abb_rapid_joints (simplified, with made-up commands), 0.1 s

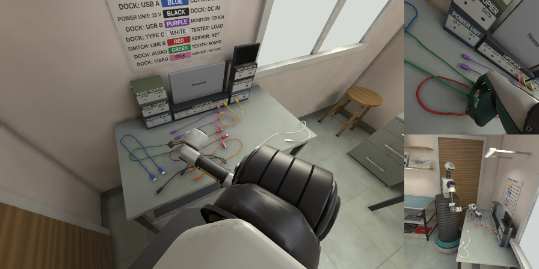R joints -9 22 106 -4 -68 46, 390 -392 810, 0 0 -100, 81 -59 0, 0, tips 17 35 106, 19 56 108, 7 44 64, -9 41 57, -21 41 52. Torso joints 396. Base. Head -50 50. Camera 45 -64 1493, 40 -49 -77, -77 -64 1
MoveAbsJ [-9.3,22.0,106.2,-4.2,-68.0,45.9], v10, fine, tool0;
g_MoveTo 0.0;
Set_thumb [17.1,35.5,106.2];
Set_index [18.8,55.9,108.2];
Set_middle [6.6,44.0,64.1];
Set_ring [-9.4,41.0,56.9];
Set_little [-21.4,40.7,52.1];
Set_torso [396.2];
Set_base [0.0,0.0,0.0];
Set_head [-50.4,50.2];

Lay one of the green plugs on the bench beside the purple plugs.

Set_thumb [21.0,55.5,93.1];
Set_index [22.9,36.9,94.2];
Set_middle [6.6,45.0,62.8];
Set_ring [-10.4,41.9,56.2];
Set_little [-21.1,41.0,51.3];
Set_head [-50.3,50.1];
